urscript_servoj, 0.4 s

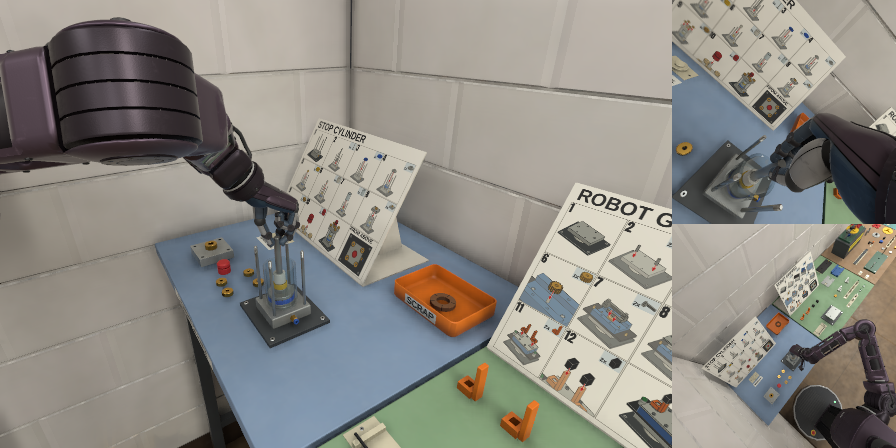R joints 106 45 -121 120 50 -61 89, 497 -126 1011, -1 0 -100, 100 3 -1, 4, tips 13 28 104, 20 43 106, 4 45 105, -9 36 47, -18 35 43. Torso joints 725. Base. Camera 275 -691 1328, 46 77 -44, 86 -52 -1
servoj([1.8582, 0.7825, -2.1100, 2.1026, 0.8802, -1.0609, 1.5463])
rq_move(244)
set_thumb([0.013, 0.028, 0.104])
set_index([0.020, 0.043, 0.106])
set_middle([0.004, 0.045, 0.105])
set_ring([-0.009, 0.036, 0.047])
set_little([-0.018, 0.035, 0.043])
set_torso([0.725])
set_base([0.000, 0.000, 0.0000])

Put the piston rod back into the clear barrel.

servoj([1.8578, 0.7828, -2.1104, 2.1019, 0.8808, -1.0604, 1.5453])
rq_move(155)
set_thumb([0.013, 0.010, 0.104])
set_index([0.020, 0.066, 0.105])
set_middle([0.004, 0.065, 0.105])
set_ring([-0.009, 0.034, 0.049])
set_little([-0.018, 0.034, 0.045])
